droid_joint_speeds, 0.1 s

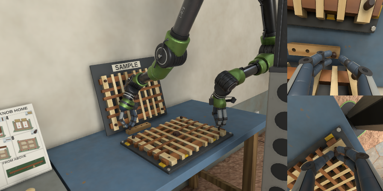R joints -73 -25 105 -36 -94 -68, 194 -62 68, -2 2 -100, -80 61 2, 5, tips 0 -11 145, 12 12 146, -12 10 147. L joints -12 28 42 -41 -78 -73, 594 185 54, 0 1 -100, 12 99 0, 16, tips 0 17 146, 12 -16 147, -12 -16 147. Torso joints 784. Base. Camera -251 863 494, 70 -67 -25, -70 -70 -8

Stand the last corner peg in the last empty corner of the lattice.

[0.00, 0.01, -0.08, 0.00, 0.06, 0.04, 1.00, 0.000, 0.000, 0.000, 0.000, 0.000, 0.000, 0.000, 0.000, 0.000, 0.00, -0.01, 0.01, 0.00, 0.00, 0.00, 0.94, 0.000, -0.026, 0.000, 0.000, 0.024, 0.001, 0.000, 0.039, 0.001, 0.000, 0.000, 0.000, 0.00]
